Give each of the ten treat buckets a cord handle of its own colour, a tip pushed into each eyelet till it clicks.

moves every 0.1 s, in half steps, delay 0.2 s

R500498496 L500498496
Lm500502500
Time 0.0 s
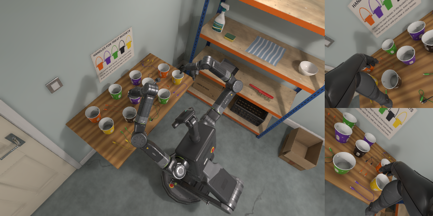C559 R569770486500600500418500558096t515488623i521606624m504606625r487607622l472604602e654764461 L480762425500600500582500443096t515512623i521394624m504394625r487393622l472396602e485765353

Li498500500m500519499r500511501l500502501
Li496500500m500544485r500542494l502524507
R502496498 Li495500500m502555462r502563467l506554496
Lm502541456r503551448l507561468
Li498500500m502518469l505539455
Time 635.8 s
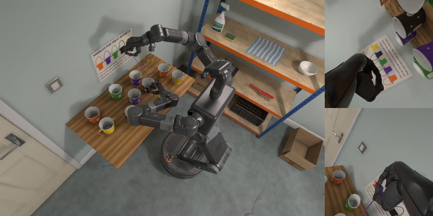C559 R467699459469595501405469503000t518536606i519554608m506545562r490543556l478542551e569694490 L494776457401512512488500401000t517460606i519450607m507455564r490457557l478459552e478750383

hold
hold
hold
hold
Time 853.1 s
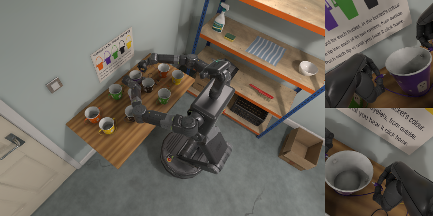C559 R477819538490599488421500562000t518536607i519555608m507545562r489543556l478542551e579764519 L450820507490590543568538437000t519464606i519445608m507455563r490457556l478458551e485765395

hold
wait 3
R500500496 L506496502498496504500
R500502494 L510496508496494506500
R498502492 L514496510496494504500
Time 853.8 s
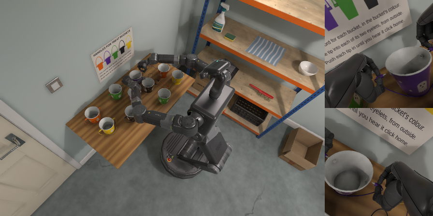C559 R477819538490599488421500562000t518536607i519555608m507545562r489543556l478542551e579764519 L450820507490590543568538437000t519464606i519445608m507455563r490457556l478458551e485765395

R498500494 L508496506
R498498494 L506498504
L504498502
R500498494
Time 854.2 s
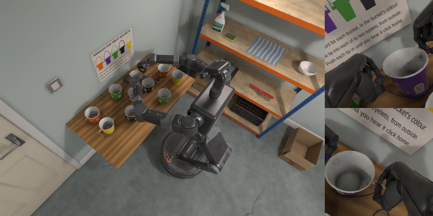C559 R476820537490599488421500562000t518536607i519555608m507545562r489543556l478542551e579765519 L451819508486591540569538438000t519464606i519445608m507455563r490457556l478458551e486765397

R498498494
R498498492
R498496494
hold
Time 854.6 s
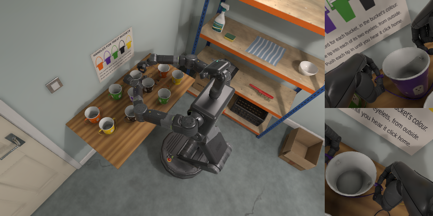C559 R475820537490599488421500562000t518536607i519555608m507545562r489543556l478542551e578765518 L452820509486590540569538438000t519464606i519445608m507455563r490457556l478458551e486766398

R500496496
R502498498 L500498496
L498498494
R504498500 L498500494
R502496500 L500502496
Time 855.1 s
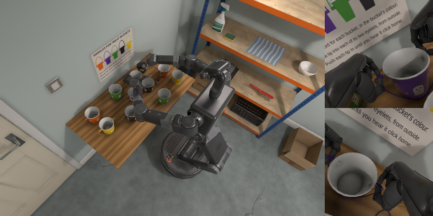C559 R475820536490599488421500562000t518536607i519555608m507545562r489543556l478542551e578765518 L452820508486590540569538438000t519464606i519445608m507455563r490457556l478458551e486766398

hold
hold
hold
R504498500 L500498496
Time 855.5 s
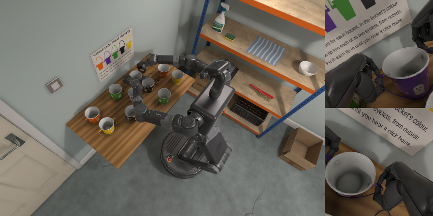C559 R475820536490599488421500562000t518536607i519555608m507545562r489543556l478542551e578765518 L451820508486590540569538438000t519464606i519445608m507455563r490457556l478458551e486766397

R506498502 L498498494
R510498502498502500500
R510498498498504502500 L500498496
R508498494498506502500 L502496496
R506498492498506502500
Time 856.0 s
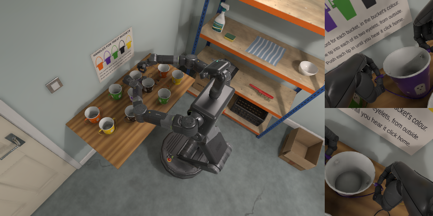C559 R476820537490599487422500562000t518536607i519555608m507545562r489543556l478542551e579765519 L451820507486590540569538438000t519464606i519445608m507455563r490457556l478458551e486766397

hold
hold
R502496498500502500500
hold
